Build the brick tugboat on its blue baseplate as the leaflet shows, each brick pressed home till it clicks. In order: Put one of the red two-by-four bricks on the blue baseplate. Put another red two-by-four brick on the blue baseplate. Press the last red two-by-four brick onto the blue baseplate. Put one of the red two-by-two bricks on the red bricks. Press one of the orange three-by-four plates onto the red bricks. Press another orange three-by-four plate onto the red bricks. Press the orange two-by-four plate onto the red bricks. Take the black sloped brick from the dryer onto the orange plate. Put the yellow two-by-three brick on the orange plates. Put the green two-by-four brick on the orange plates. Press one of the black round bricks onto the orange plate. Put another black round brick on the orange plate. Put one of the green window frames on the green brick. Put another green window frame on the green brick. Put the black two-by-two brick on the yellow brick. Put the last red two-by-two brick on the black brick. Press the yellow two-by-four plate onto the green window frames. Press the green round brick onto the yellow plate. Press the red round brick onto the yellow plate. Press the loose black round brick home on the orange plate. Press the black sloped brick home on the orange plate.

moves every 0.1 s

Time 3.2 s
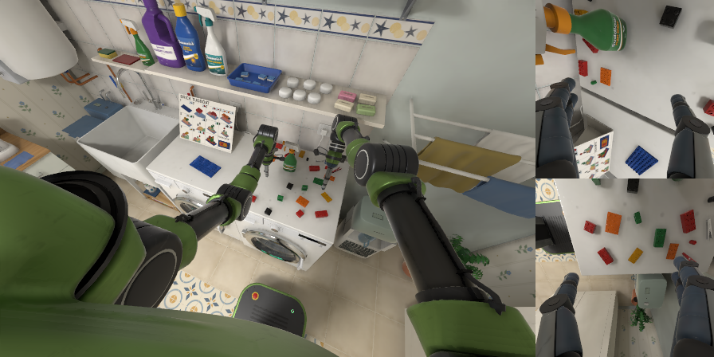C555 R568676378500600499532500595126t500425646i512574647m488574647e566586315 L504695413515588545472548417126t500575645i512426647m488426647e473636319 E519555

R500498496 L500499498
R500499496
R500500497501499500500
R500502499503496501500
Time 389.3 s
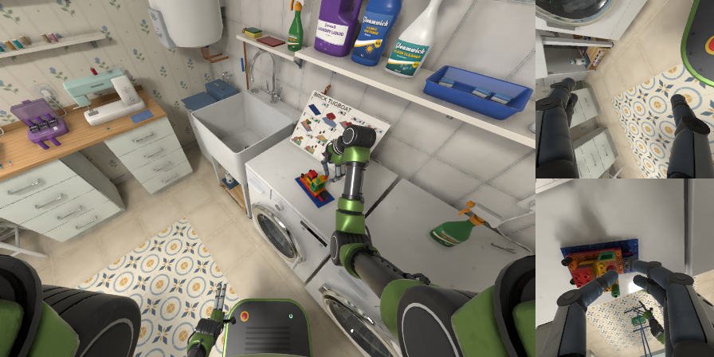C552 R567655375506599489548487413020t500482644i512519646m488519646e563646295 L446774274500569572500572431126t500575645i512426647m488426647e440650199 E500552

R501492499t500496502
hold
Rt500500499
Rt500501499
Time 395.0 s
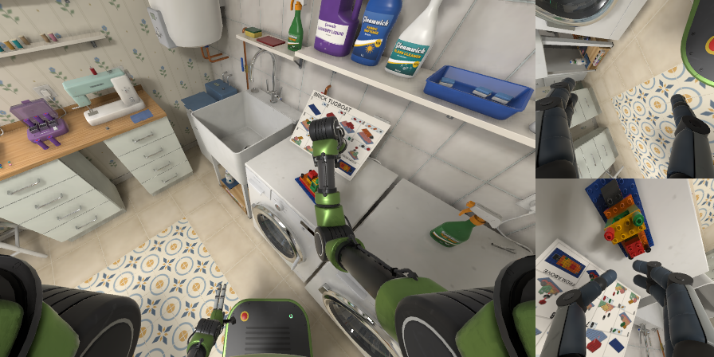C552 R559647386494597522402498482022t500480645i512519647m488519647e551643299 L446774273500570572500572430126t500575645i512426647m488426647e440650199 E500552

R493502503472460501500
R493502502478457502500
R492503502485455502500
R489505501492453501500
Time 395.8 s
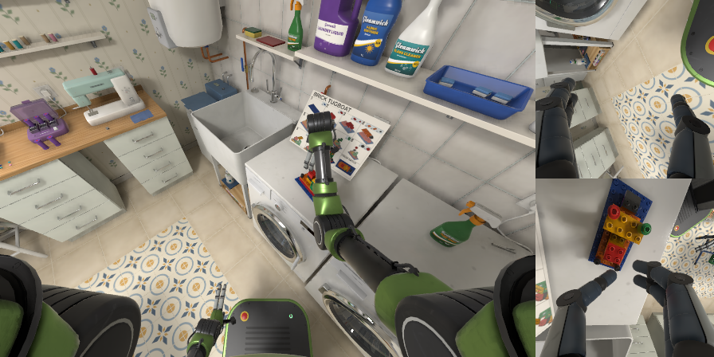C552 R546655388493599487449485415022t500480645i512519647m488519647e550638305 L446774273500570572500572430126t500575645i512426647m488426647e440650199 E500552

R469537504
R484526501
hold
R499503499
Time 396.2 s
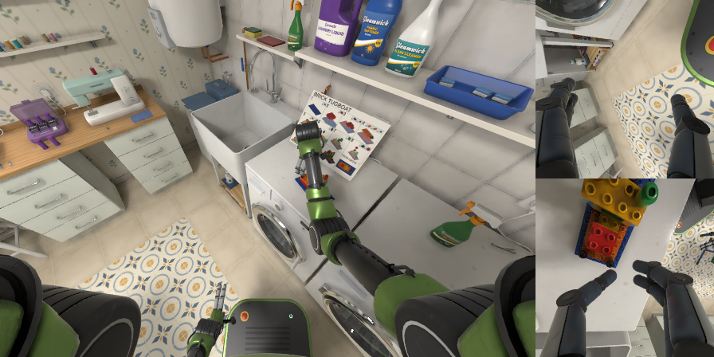C552 R540663389493599487449486415022t500480645i512519647m488519647e547639303 L446774273500570572500572430126t500575645i512426647m488426647e440650199 E500552

hold
hold
R500505499
R500510499
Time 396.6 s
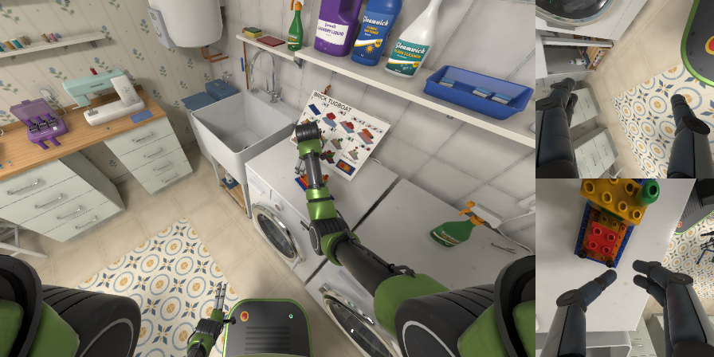C552 R540664389493599488449486415022t500480645i512519647m488519647e547640303 L446774273500570572500572430126t500575645i512426647m488426647e440650199 E500552

R500515500500500501500
R500515500
R500512500
R500509499
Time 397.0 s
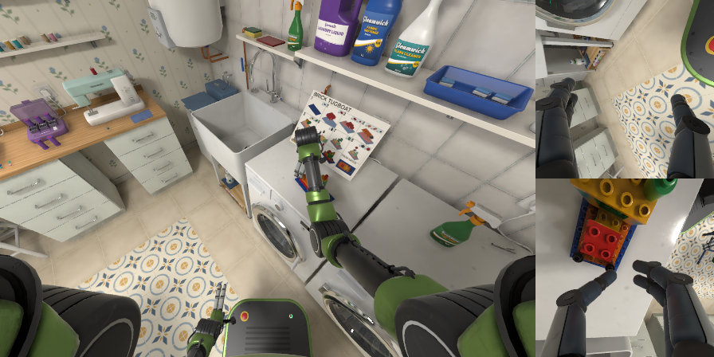C552 R540669389492599487449485415022t500480645i512519647m488519647e547641301 L446774273500570572500572430126t500575645i512426647m488426647e440650199 E500552

R500507499
R500507499
R501507499
R501507499
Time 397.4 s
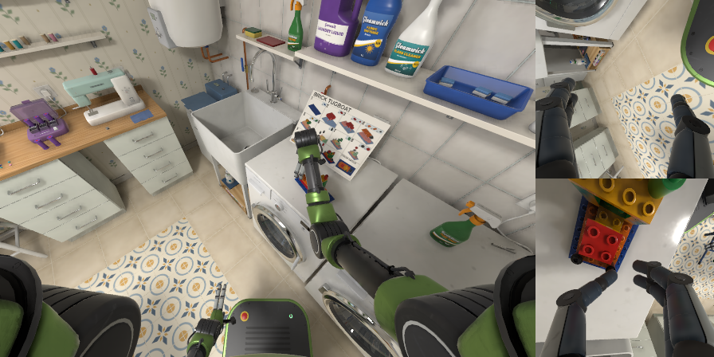C552 R540671390492599488449486415020t500482644i512519647m488519647e547641301 L446774274500569572500572431126t500575645i512426647m488426647e440650199 E500552

R500507498500500500500t500498501
R500506498
R499503498t500496502
R499500498
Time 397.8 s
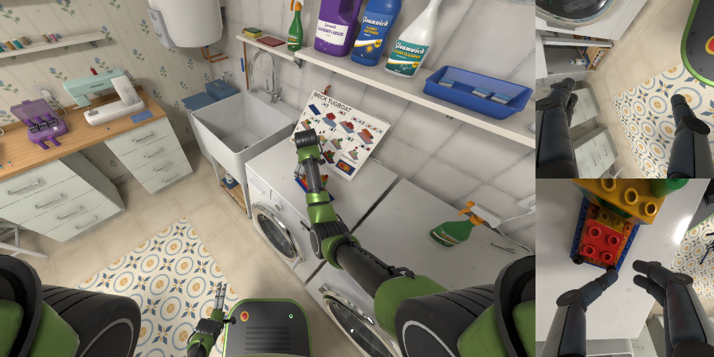C552 R540671390493599489449487415020t500482644i512519647m488519647e547641301 L446774274500569572500572431126t500575645i512426647m488426647e440650199 E500552

R500498498t500495503
R500496498
R500492498t500496502
R500487499
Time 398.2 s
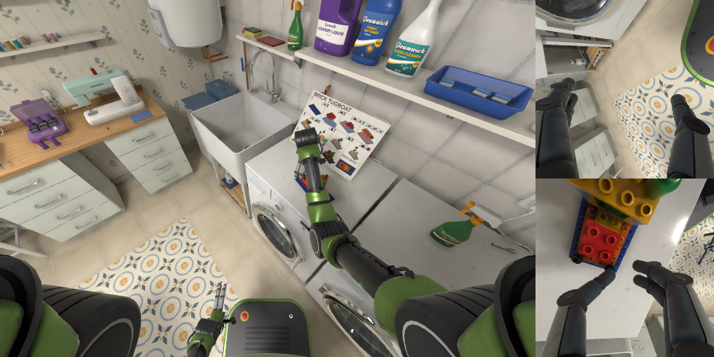C552 R540670389492599488449486415024t500478647i512519647m488519647e547641301 L446774273500570572500572430126t500575645i512426647m488426647e440650199 E500552

R500482499t500500499
R500480499t500502499
R500484499
hold
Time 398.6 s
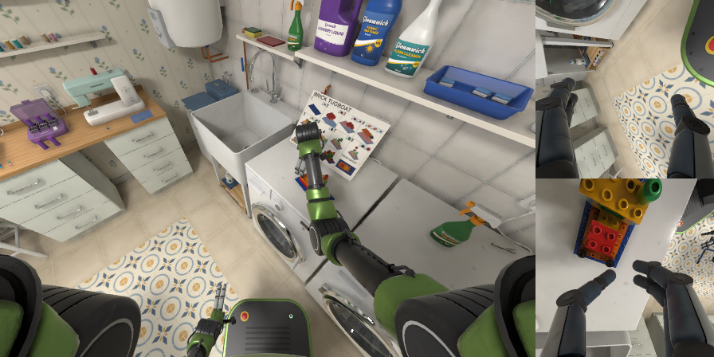C552 R540664389492599488449486415023t500479646i512519647m488519647e547640303 L446774273500570572500572430126t500575645i512426647m488426647e440650199 E500552

hold
hold
hold
R507486492
R514472483501501501500
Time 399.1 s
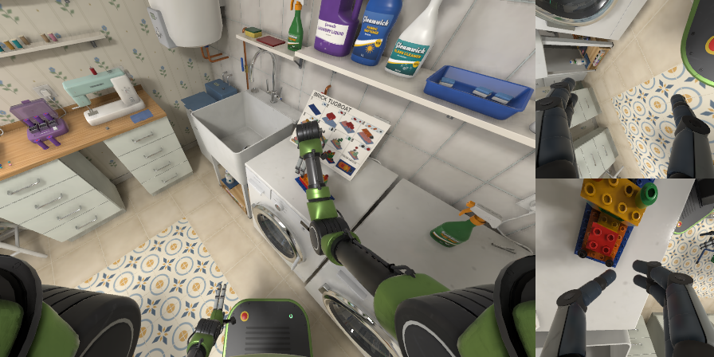C552 R541662388492599488449486415022t500479646i512519647m488519647e547640303 L446774273500570572500572430126t500575645i512426647m488426647e440650198 E500552

R525459470503506503500
R533458460505512507500
R540470451507518510500
R543490447508521512500
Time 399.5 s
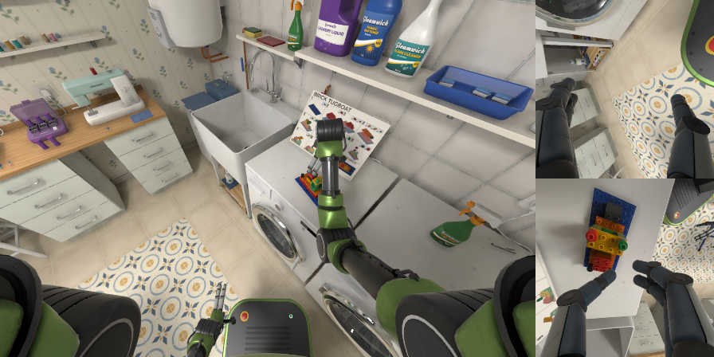C552 R552649376483599497438487422022t500479646i512519646m488519647e552644298 L446774273500570572500572430126t500575645i512426647m488426647e440650199 E500552

R536518455508520511500
R525538468507517509500
R513548482505511505500
R506544491
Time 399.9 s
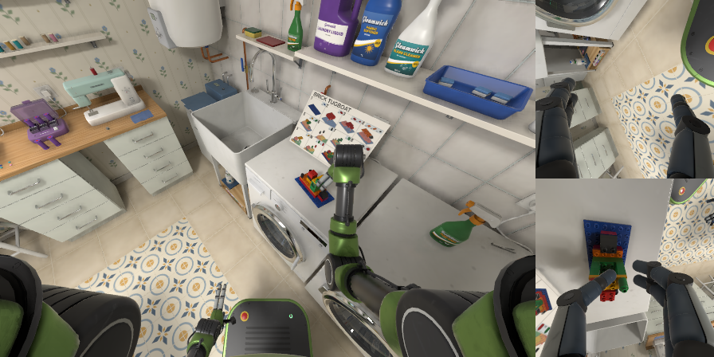C552 R559661366474596509427486434022t500479646i512519646m488519647e557654281 L446774274500570572500572430126t500575645i512426647m488426647e440650199 E500552

R502529496501503501500
R501514498
hold
hold
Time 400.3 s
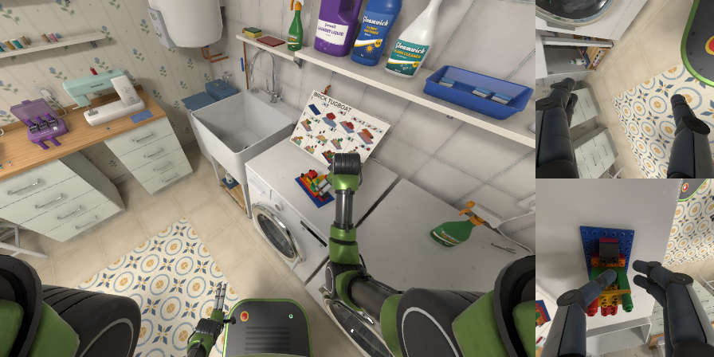C552 R560667365473596509425486435022t500479646i512519646m488519647e558656275 L446774274500570572500572430126t500575645i512426647m488426647e440650199 E500552

hold
R500507499500499499500
R500515499
R500517499
R500513499
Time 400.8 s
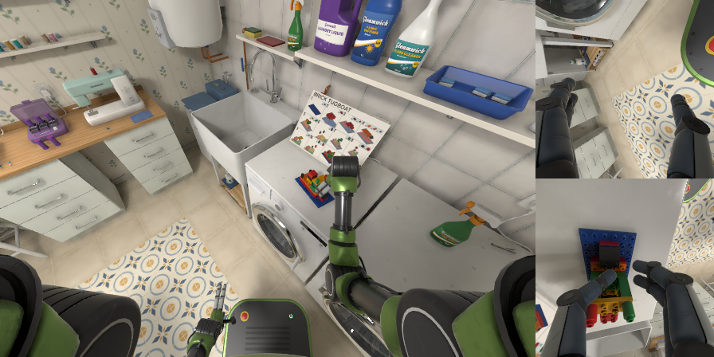C552 R560670365474596509426486434022t500479646i512519646m488519647e558656274 L446774274500570572500572430126t500575645i512426647m488426647e440650199 E500552

R500508499
R500507499
R500507499
R500507499
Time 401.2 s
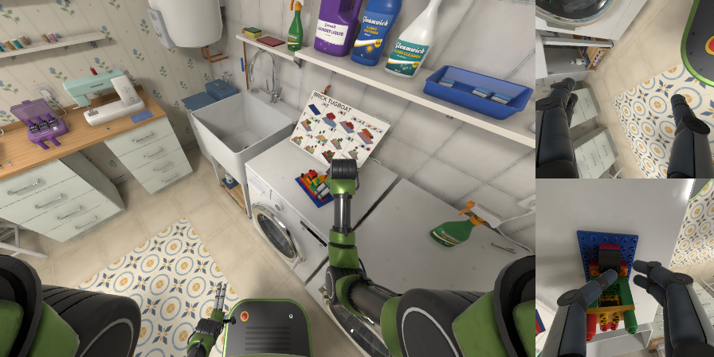C552 R560673365474596509426487434021t500481645i512519647m488519647e557657273 L446774274500570572500572430126t500575645i512426647m488426647e440650199 E500552

R500508499t500499500
R500510498500500500500t500498500
hold
R499508498t500496502
